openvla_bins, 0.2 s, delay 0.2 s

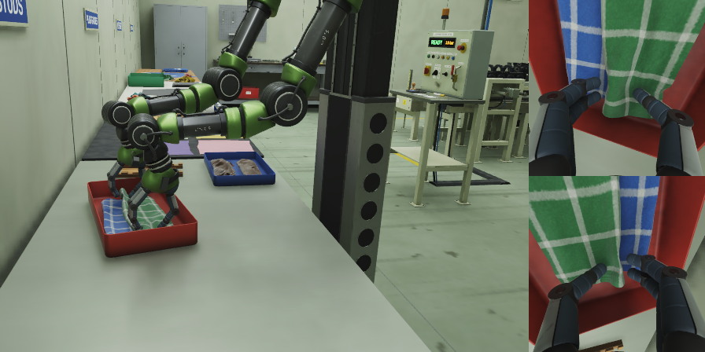R -415 49 1370, -29 94 17, -86 -18 -48, 28, tips 0 -23 146, 12 22 147, -12 22 147. L -287 119 1154, -29 95 16, 86 18 48, 45, tips 0 32 145, 12 -30 147, -12 -30 147. Base. Camera 1316, 4 -96 -29

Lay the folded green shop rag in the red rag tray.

127 127 127 128 128 128 58 128 128 128 128 128 128 128 128 128 125 128 126 128 128 128 89 128 128 128 128 128 128 128 128 128 128 128 128
